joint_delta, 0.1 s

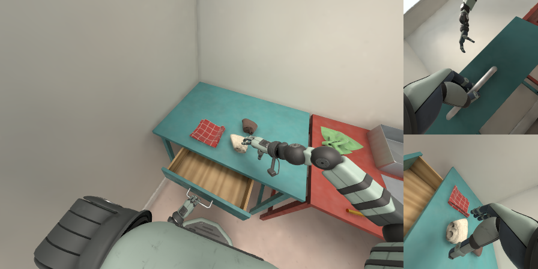R joints 64 51 114 111 47 14 -107, 511 -98 951, 23 11 -97, 49 84 21, 81, tips 12 -10 103, 18 89 104, 3 90 105, -11 90 102. L joints -1 26 81 63 -85 -18 -129, 277 92 699, 74 -36 -57, -52 24 -82, 0, tips 15 -34 103, 18 -43 106, 3 -36 101, -11 -39 102. Torso joints 770. Base. Head 18 52. Camera 127 22 1496, 58 19 -79, 31 -95 0

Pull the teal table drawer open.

R500501500502500502501500t500500500i500500500m500500500r500500500 L488511502516494490491500t504469480i497524486m501502499r500499500 B500500500
